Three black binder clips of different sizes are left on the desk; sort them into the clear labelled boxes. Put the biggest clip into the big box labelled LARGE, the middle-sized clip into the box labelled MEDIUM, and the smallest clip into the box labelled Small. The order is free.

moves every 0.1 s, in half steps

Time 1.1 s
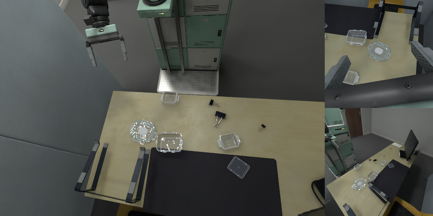C565 R420629359508562422403487479110e449527449

R501498502
R501502502
R501510502e500512500
R501524502e501526502
R503536501e501540502
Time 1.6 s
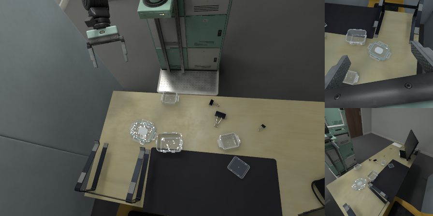C565 R420632360508562422403487479110e449530448

R503544501e499544498
R501554502e496546490
R501550502e498546492
R501544502e499544498
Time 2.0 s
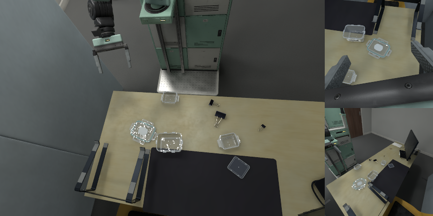C565 R420641360508562422403487479110e449539447

R503540501e501544502
R501542502e500544500
R501542502e500544500
R501542502e500544500
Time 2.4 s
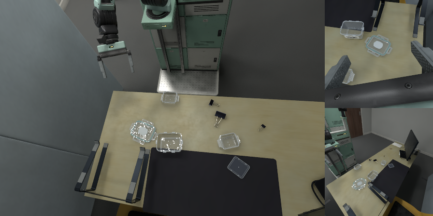C565 R420651359508562422403487479110e449548447

R503542501e500544500
R503540501e501542502
R501542502e500544500
R501542502e500544500
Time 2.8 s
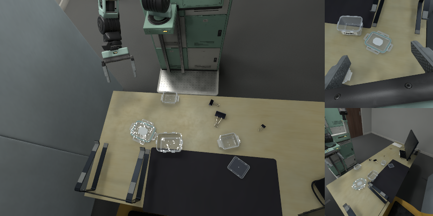C565 R420660359508562422403487479110e449557447

R501542502e500544500
R503540501e501544502
R501538502e501542506
R501528502e505540511
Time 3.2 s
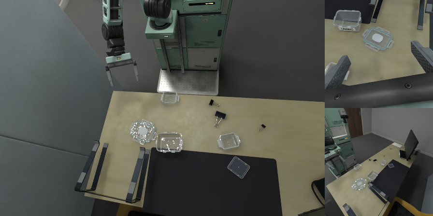C565 R420669359508562422403487479110e449566447

R501516502e504526510
hold
hold
hold
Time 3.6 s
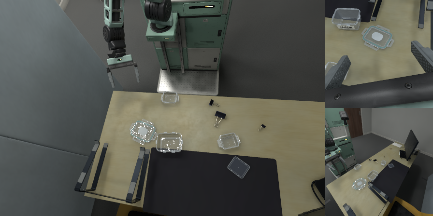C565 R420671359508562422403487479110e449570449

hold
hold
R537516491507494503500
R574532483514486508460
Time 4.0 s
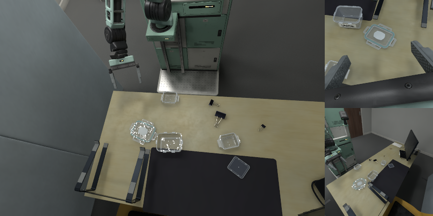C565 R422672359509563423403487478110e450570448

R599536477518482510460
R606532474520480509460
R611528474520480509500
R611526474520478509500
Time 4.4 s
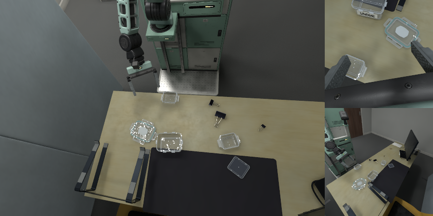C565 R447680353515575435409484461110e454571444

R609524475517478508500
R611526474517478508500
R611526474516478507500
R608526473516476507465
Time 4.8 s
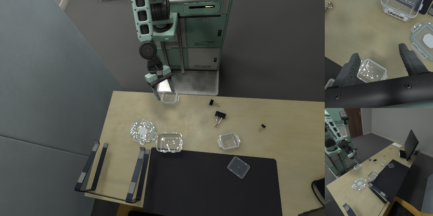C565 R469686347520583448418485445056e458573436

R609526475513476506500
R611526474513476506500
R609528475512478504500
R609528475511476503500
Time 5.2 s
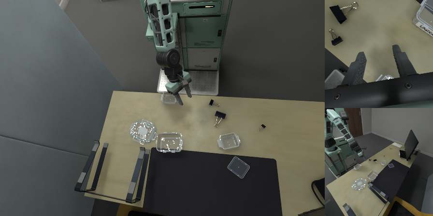C565 R489691342524588458428487432049e471578426

R607530476511476503500
R608530473511476503500
R608534473510476501500
R605536476509476499500
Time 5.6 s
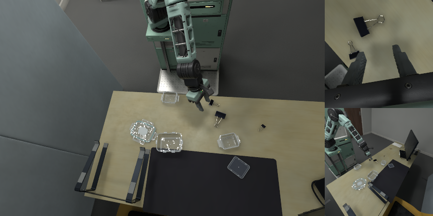C565 R512698337528591470441492420049e484587416

R603540477511476498500
R599544477511478498500
R576548482509482499500
R549544488506488499500
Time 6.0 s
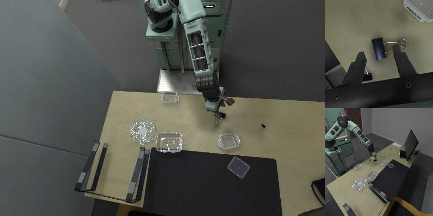C565 R532709332533593483455499411049e494599407

R523528495
hold
hold
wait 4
R499496503
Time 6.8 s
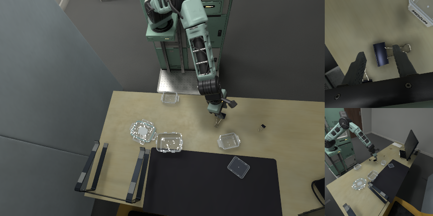C565 R534711331533593484456500410049e496603404

hold
hold
R501498502
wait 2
R509520499
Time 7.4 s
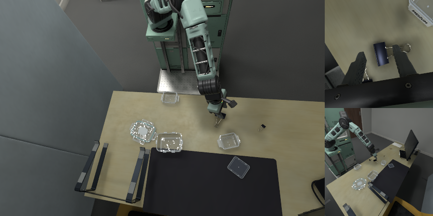C565 R534711331533593484456500410049e496602404

R517542497
R520550495
R515540493
R511530495
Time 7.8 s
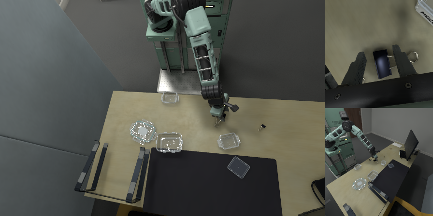C565 R537720330533593484456500410049e498609400

R508522498
R506510499
R503504501
hold
R501498502500498500470
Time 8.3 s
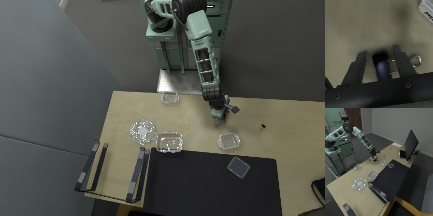C565 R538723330533593484456500410049e499611399

hold
hold
hold
hold
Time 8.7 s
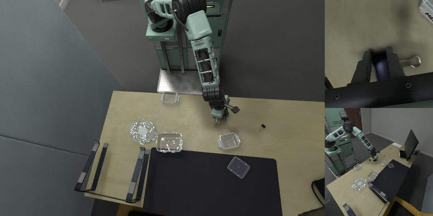C565 R538723330534593484457500410026e499611399

hold
R501498502498500501492
hold
hold
R498498501
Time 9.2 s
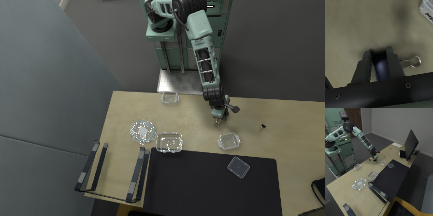C565 R539723330533593484457500410026e499611399

hold
hold
R490464495500506500500
R474432488500512500500
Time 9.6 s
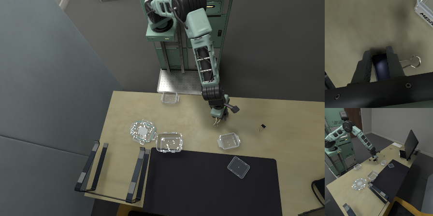C565 R538721329533593484456500410026e499610400

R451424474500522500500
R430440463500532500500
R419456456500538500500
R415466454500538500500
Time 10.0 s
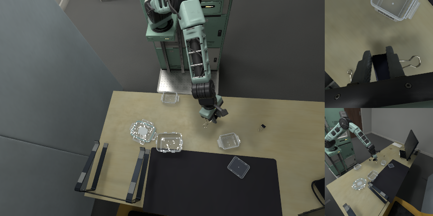C565 R525708322529593477438500421026e495603403

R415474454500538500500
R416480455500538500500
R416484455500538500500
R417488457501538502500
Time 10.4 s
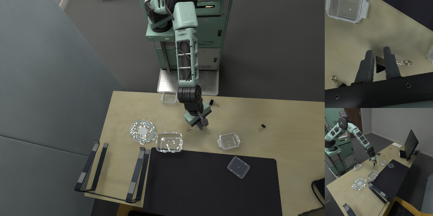C565 R505704311521593470417501444019e492604401

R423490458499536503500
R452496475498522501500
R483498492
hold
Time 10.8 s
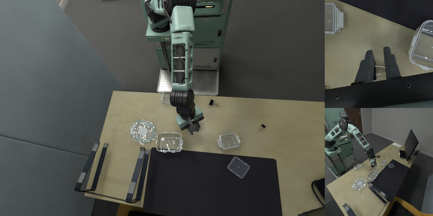C565 R497703306517593467411500455019e491606399

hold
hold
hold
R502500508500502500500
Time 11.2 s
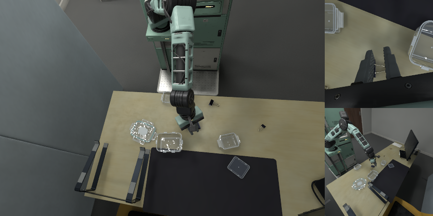C565 R497703306517593467411500455019e491606399

R510508536500514500500
R521520565500524500530
R523530568500524500500
R515534552498518501500
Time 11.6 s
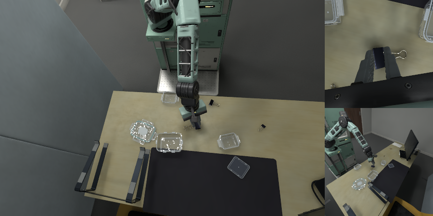C565 R500708317512593465405500469019e496602405

R506524529498510501500
R503508512500504500500
hold
R501498502
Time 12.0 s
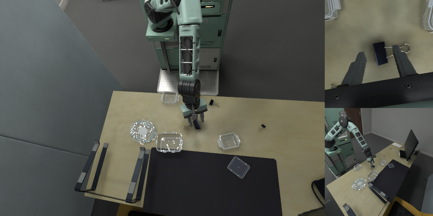C565 R501711320511593464404500472049e498601406

hold
hold
hold
R503520493500502500500
R507544484500506500500
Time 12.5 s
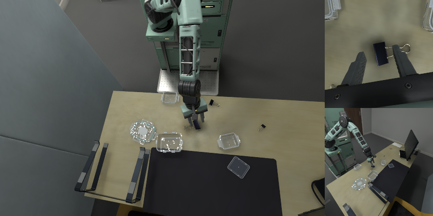C565 R501712319511593464404500472049e498602405

R507552481
R507544484
R503530489
R502520492
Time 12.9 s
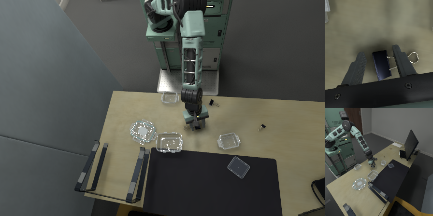C565 R502722316510593464403500474049e499610400

R502510496
R502504499
R501500502
hold
